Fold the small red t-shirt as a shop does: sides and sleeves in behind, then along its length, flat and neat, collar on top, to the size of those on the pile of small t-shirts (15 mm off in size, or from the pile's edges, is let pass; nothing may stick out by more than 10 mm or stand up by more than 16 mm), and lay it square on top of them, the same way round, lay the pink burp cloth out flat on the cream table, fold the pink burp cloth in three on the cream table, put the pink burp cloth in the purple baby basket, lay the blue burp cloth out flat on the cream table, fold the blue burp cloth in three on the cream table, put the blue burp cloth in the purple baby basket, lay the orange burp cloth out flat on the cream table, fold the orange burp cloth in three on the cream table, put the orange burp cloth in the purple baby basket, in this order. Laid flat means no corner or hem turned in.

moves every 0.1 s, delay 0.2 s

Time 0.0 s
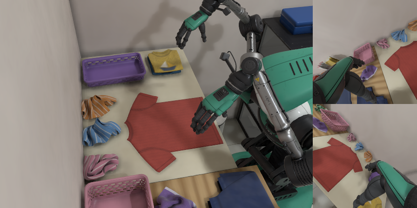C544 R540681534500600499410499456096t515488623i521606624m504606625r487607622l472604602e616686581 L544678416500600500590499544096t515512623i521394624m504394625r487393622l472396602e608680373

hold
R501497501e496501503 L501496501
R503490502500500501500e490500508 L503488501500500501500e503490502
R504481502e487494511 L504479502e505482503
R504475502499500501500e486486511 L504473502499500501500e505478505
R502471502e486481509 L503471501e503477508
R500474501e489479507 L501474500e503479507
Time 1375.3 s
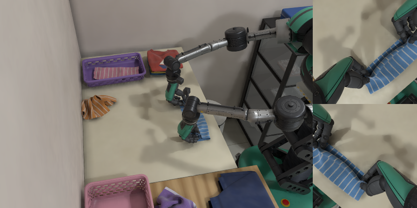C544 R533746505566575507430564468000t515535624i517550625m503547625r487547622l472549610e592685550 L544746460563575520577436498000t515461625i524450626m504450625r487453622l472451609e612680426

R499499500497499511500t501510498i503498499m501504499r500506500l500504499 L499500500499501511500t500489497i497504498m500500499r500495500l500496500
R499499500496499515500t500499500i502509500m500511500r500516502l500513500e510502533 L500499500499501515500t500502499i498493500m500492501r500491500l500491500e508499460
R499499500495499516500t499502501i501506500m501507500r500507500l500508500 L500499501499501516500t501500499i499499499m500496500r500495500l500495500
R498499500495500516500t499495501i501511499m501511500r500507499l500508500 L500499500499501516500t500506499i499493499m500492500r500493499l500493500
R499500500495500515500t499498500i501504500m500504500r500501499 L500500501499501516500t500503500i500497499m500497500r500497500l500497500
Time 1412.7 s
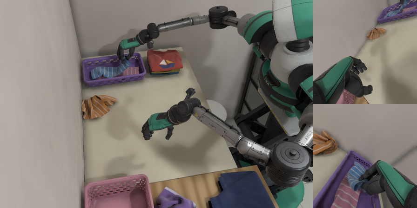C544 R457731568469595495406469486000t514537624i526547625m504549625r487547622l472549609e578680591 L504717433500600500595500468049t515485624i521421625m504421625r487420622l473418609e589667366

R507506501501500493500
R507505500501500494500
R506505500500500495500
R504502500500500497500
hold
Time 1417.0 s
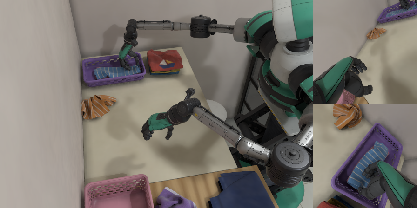C544 R468738571540591510412541478035t515522625i521572626m504572625r487573622l472575609e553679566 L504717433500600500595500468049t515485624i521421625m504421625r487420622l473418609e589667366

R497481500498500511500
R496482499497500511500t500503500i500498500m500497500r500498500l500498500e516495520
R496483499497500512500t500505499i500496499m500498499r500498500
R496484500497500512500t500502500i500498500m500497500r500497500l500498500
R495487499498500511500t500504499i500497499m500499500r500498500
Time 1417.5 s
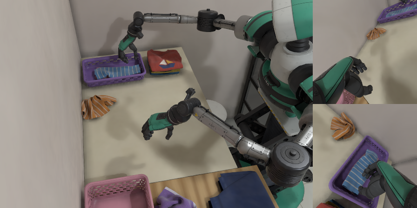C544 R466728570522597505405522477031t515524625i521570626m504570625r487570622l472572609e562678579 L504717433500600500595500468049t515485624i521421625m504421625r487420622l473418609e589667366

R495491499498500510500t500501500i500499500m500499500r500498500l500498500
R495494499498500509500t500503500i500498500
R496497499498500508500t501506499i500497500m500499500
R498498499498500505500t500501500i500499500
Rt500497500i500501500
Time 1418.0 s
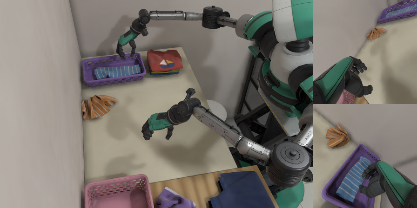C544 R463723569503600501403503476024t515528624i521566625m504568625r487567622l472570609e568677585 L504717433500600500595500468049t515485624i521421625m504421625r487420622l473418609e589667366

hold
R500500500
R500498498r500499500l500499500
R500490492501499502500t500504500i500498500m500499500
R500480485502499504500t500501500m500498500r500498500l500498500
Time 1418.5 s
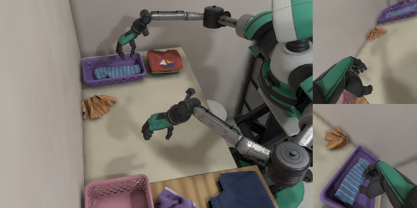C544 R463723569500600500403500476025t515527624i521566625m504567625r487567622l472570609e570677586 L504717433500600500595500468049t515485624i521421625m504421625r487420622l473418609e589667366

R500477481502499504500t500503500m500499500
R500480478502498504500t500507498i500496499m500497499l500498500
R499487475503498504500t500501500i500499500m500499500
R498494472503498503500t500503500i500498500m500499500
R497500468503498501500t500497502i500502501
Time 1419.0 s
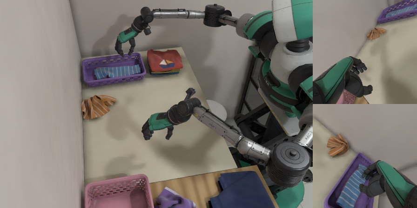C544 R462714560494600503404494474016t515532623i521563625m504565625r487565622l472567609e570676587 L504717433500600500595500468049t515485624i521421625m504421625r487420622l473418609e589667366

R495502464504498501500
R494503459504498501500t500497500
R493504456504498501500
R492506455505498501500e480503479
R491507455505497501500
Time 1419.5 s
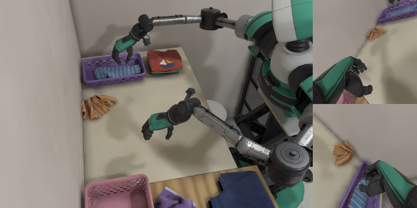C544 R460714541490599509405494470020t515530625i521564626m504564625r487565622l472567609e565677582 L504717433500600500595500468049t515485624i521421625m504421625r487420622l473418609e589667366

R490508457505497501500
R489509459505498501500
R488512462505497500500
R487516465506496500500
R486522468506497500500
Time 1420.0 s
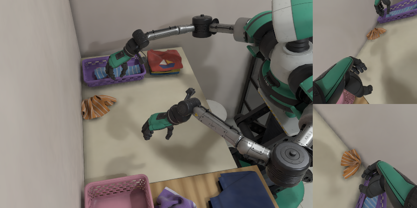C544 R455718519488598518407495465020t515529624i521564626m504564625r487565622l472567609e555680569 L504717433500600500595500468049t515485624i521421625m504421625r487420622l473418609e589667366

R485526471506497500500
R486528476506497500500
R487528481505497500500
R489527487505497500500
R490526493504498499500
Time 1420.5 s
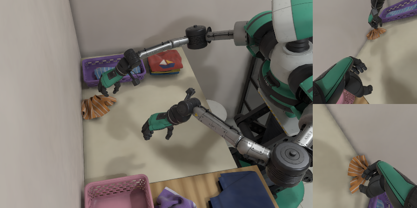C544 R448731504488595528409500459020t515529624i521564626m504564625r487565622l472567609e547683550 L504717433500600500595500468049t515485624i521421625m504421625r487420622l473418609e589667366

R491527498503499498500
R493526500501499498500
R497518500
R500510501500500500500
R500507501
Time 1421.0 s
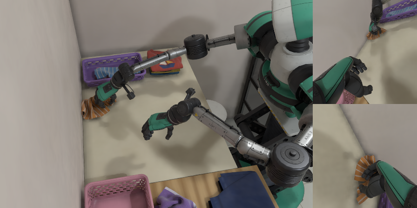C544 R443744501490594533410505457020t515529624i521564626m504564625r487565622l472567609e545685534 L504717433500600500595500468049t515485624i521421625m504421625r487420622l473418609e589667366

R500508501
R500507500
R501508500
hold
hold
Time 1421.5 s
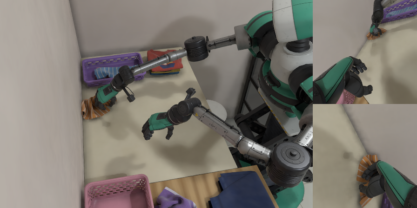C544 R442746501489594533410504457020t515529624i520563625m504564625r487565622l472567609e545686532 L504717433500600500595500468049t515485624i521421625m504421625r487420622l473418609e589667366

R501505501i501503500
R502503501
Ri502504501
R502502501
R504502501
R507502500i501503501
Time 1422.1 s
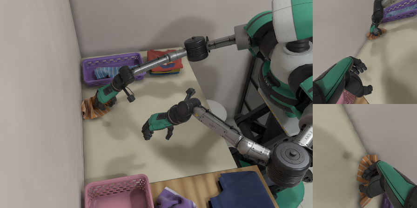C544 R442747501489594533410504457020t515529624i521563624m504564625r487565622l472567609e545687532 L504717433500600500595500468049t515485624i521421625m504421625r487420622l473418609e589667366

R510503500i501502501e502500514
R511503501e502500515
R512503502
R513503501i500498500
R514503501501500499500
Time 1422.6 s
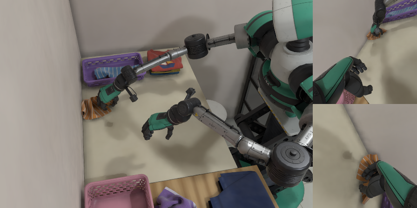C544 R446746501489594532410504457022t515529624i522567626m504564625r487565622l472567609e546687538 L504717433500600500595500468049t515485624i521421625m504421625r487420622l473418609e589667366

R515502501i500497499
R514502502
R513502502i500498499
R513501501i500499500
R512501501
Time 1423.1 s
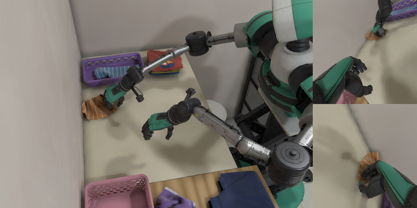C544 R453747501489594533410504457021t515529624i522565625m504564625r487565622l472567609e548689547 L504717433500600500595500468049t515485624i521421625m504421625r487420622l473418609e589667366

R510501500
R509501501
Ri499499500
hold
R501501500
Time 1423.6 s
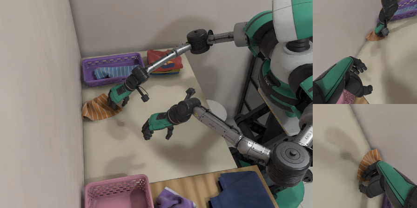C544 R458747501489594533410505456020t515529624i521564625m504564625r487565622l472567609e550689552 L504717433500600500595500468049t515485624i521421625m504421625r487420622l473418609e589667366

hold
R502500500
R507501500i501500500
R512501501500501500500i501501500
R516501500
R517501501500502499500
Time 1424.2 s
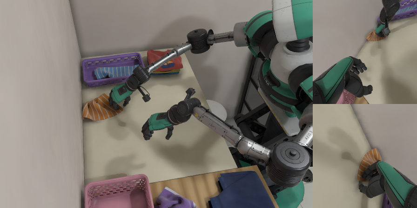C544 R460747501489594533410505456020t515529624i520563625m504564625r487565622l472567609e550690553 L504717433500600500595500468049t515485624i521421625m504421625r487420622l473418609e589667366

R518501500
R519501500499502499500
R520501500499502499500
R521501501499503498500
R522501500499503498500e505498511
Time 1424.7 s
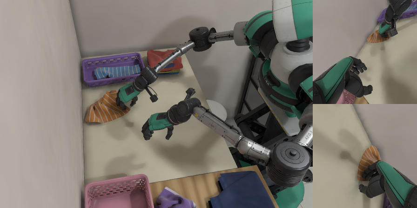C544 R469747501491594532409505459020t515529624i521565625m504564625r487565622l472567609e553691559 L504717433500600500595500468049t515485624i521421625m504421625r487420622l473418609e589667366

R523501500500503499500
R525501500500503499500
R526501500499503498500
R526500500499503498500
R526500500499503498500
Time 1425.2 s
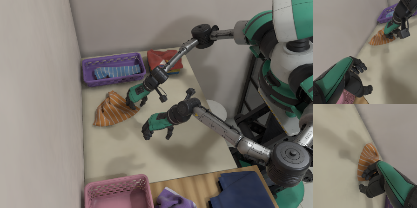C544 R481747502493595531407505463020t515529624i521565625m504564625r487565622l472567609e556691566 L504717433500600500595500468049t515485624i521421625m504421625r487420622l473418609e589667366

R526500500
R525500501499502499500
R524500500499503499500i500499500
R524500501499503498500
R523500500499502498500
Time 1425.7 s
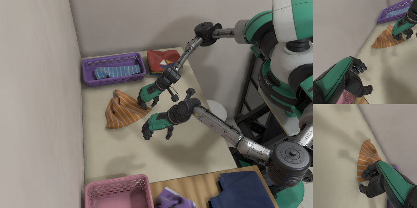C544 R494748502497596529406506467020t515529624i521565625m504564625r487565622l472567609e561691572 L504717433500600500595500468049t515485624i521421625m504421625r487420622l473418609e589667366

R521500500499502499500e504497507
R520500500500502499500
R519500501500502499500i499500500
R518500501499502499500i499500501
R517500501
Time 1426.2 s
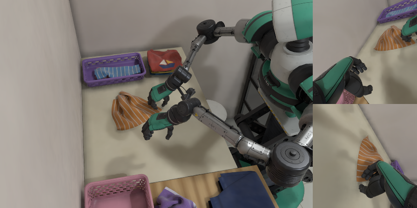C544 R506748502500596527404508472020t515529624i521564625m504564625r487565622l472567609e564691576 L504717433500600500595500468049t515485624i521421625m504421625r487420622l473418609e589667366

R516500500499502499500
R515501500i501500500
R509501500
Ri501500499
R501501500
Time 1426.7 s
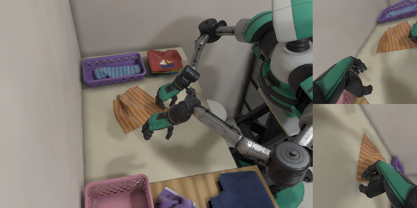C544 R515747503501597525404508475020t515529624i520564626m504564625r487565622l472567609e567691578 L504717433500600500595500468049t515485624i521421625m504421625r487420622l473418609e589667366

hold
hold
R499493501499500499500t500497500i500503500m500503500r500503500l501503500
R498487501497500499500i500504500m500504500l501504500
R496484502496501499500t500495500i500506500m500505500r500505500l500505500
R496487501496501499500t500497500i500503500r500503500
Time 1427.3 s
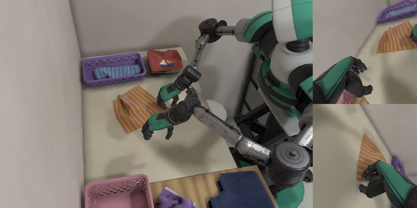C544 R516747503503597525404509475021t515528624i521565625m504565625r487566622l472567609e567691579 L504717433500600500595500468049t515485624i521421625m504421625r487420622l473418609e589667366

R494490502497500499500t500495500i500505500m500505500r500505500l500505500
R491492502498500500500t500497500i500502500m500503500r500503500l500503500
R488492503498500500500t500493500i500506500m500506500r500506500l500506500
R485492502498500499500t500497500i500502500m500502500r500502500l500502500
R482493503497500499500t500493500i500507500m500507500r500507500l500506500
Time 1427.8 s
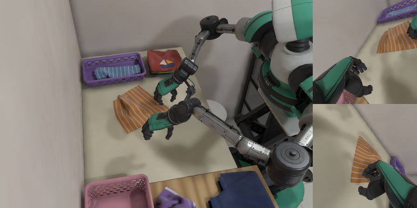C544 R513741503504598519404509475035t515522624i521572625m504572625r487573622l473575609e567688581 L504717433500600500595500468049t515485624i521421625m504421625r487420622l473418609e589667366

R479493503497500499500t500498500i500502500m500502500r500502500l500502500
R476494504498501499500t500493500i500507500m500507500r500507500l500507500
R474494504498501499500t500498500i500502500m500502500r500502500l500502500e493496495
R473495504497500499500t500493500i500507500m500507500r500507500l500507500
R472496504497500499500t500498500i500502500m500501500r500502500l500502500
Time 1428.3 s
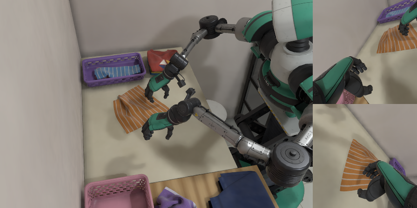C544 R503737505506599515404510475048t515515624i521578625m504579625r487579622l472581609e565687579 L504717433500600500595500468049t515485624i521421625m504421625r487420622l473418609e589667366

R473497503497500500500t500493500i500507500m500506500r500506500l500506499
R473498503497500500500t500498500i500501500m500502500r500501500l500501500
R474499502497500500500t501493500i500506500m500507500r500506500l500505499
R474500502497501500500t501498500i500501500m500502500r500502500l500501500
R474501502497501500500t500493500i500507500m500506500r500507500l501503499
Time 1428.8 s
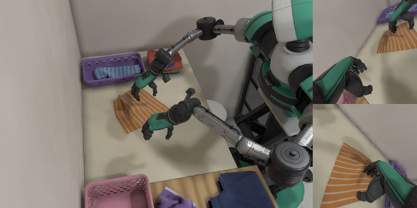C544 R488735506508599510404511474063t514508624i521586625m504586625r487586622l472589609e561686575 L504717433500600500595500468049t515485624i521421625m504421625r487420622l473418609e589667366

R474503501498500499500t500498500i500502500m500502500r500502500
R475503500498500500500t500493500i500507500m500507500r500507500l500506498
R478503501498500500500t500498500i500502500m500502500r500502499l500503499
R482504501498501500500t500493500i500507500m500507500r500507499l499506497
R487505501498501500500t500498500i500502500m500502500r500502500l500502499
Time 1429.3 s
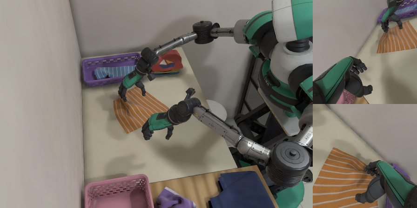C544 R474736506510599506404511475075t515502624i521592626m504592625r487592622l473593608e556688568 L504717433500600500595500468049t515485624i521421625m504421625r487420622l473418609e589667366

R493506500t500493500i500507500m500507500r500507500l500506497
R497507500499500501500t500494500i499504500m500507500r501506500
R499511500i500505499m500506500l500504498e500501500
R500513501
R500509501r500501500
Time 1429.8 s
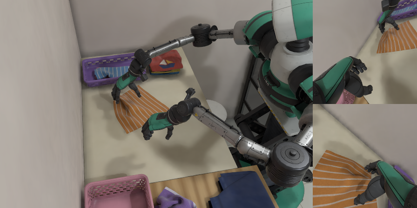C544 R468739506510599503404511475094t515492624i521601626m504601625r487601622l472600604e554689564 L504717433500600500595500468049t515485624i521421625m504421625r487420622l473418609e589667366

hold
hold
hold
R501503500
R502506500
R502506500
